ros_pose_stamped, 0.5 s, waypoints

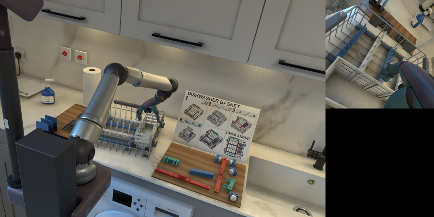R 608 -70 132, -1 -12 -99, -10 99 -11, 91, tips 15 -8 123, 24 98 125, 6 98 126, -10 40 66, -21 39 60. Base. Camera -628 -481 900, 85 24 -47, 33 -94 13
pose: {position: {x: 0.6080, y: -0.0697, z: 0.1319}, orientation: {x: 0.048, y: -0.997, z: 0.058, w: 0.005}}
gripper: {position: 0.0907}
thumb: {thumb_x: 0.0151, thumb_y: -0.0079, thumb_z: 0.1235}
index: {index_x: 0.0238, index_y: 0.0978, index_z: 0.1254}
middle: {middle_x: 0.0063, middle_y: 0.0977, middle_z: 0.1255}
ring: {ring_x: -0.0101, ring_y: 0.0402, ring_z: 0.0657}
little: {little_x: -0.0214, little_y: 0.0390, little_z: 0.0596}
base: {forward: 0.0000, left: 0.0000, turn_left: 0.000}

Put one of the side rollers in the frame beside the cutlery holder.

pose: {position: {x: 0.6085, y: -0.0686, z: 0.1390}, orientation: {x: 0.048, y: -0.997, z: 0.057, w: 0.007}}
gripper: {position: 0.0867}
thumb: {thumb_x: 0.0151, thumb_y: -0.0045, thumb_z: 0.1247}
index: {index_x: 0.0238, index_y: 0.0982, index_z: 0.1253}
middle: {middle_x: 0.0063, middle_y: 0.0975, middle_z: 0.1255}
ring: {ring_x: -0.0101, ring_y: 0.0402, ring_z: 0.0658}
little: {little_x: -0.0212, little_y: 0.0389, little_z: 0.0599}
base: {forward: 0.0000, left: 0.0001, turn_left: 0.000}
